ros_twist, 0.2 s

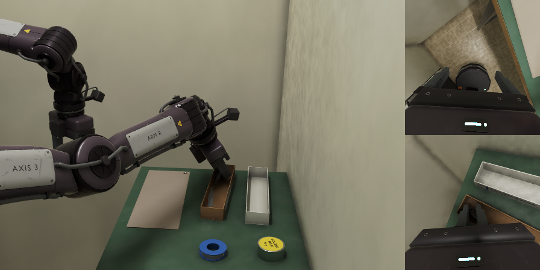R 819 -182 25, 52 -10 -85, -46 -87 -18, 16. L 540 53 73, 0 0 -100, 0 -100 0, 110. Camera -47 -818 530, 72 59 -36, 64 -77 1

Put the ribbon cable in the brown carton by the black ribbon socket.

right_twist: {linear: {x: -0.001, y: -0.001, z: -0.008}, angular: {x: 0.00, y: 0.00, z: 0.00}}
right_gripper: {position: 0.000}
left_twist: {linear: {x: 0.000, y: 0.000, z: 0.000}, angular: {x: 0.00, y: 0.00, z: 0.00}}
left_gripper: {position: 0.110}
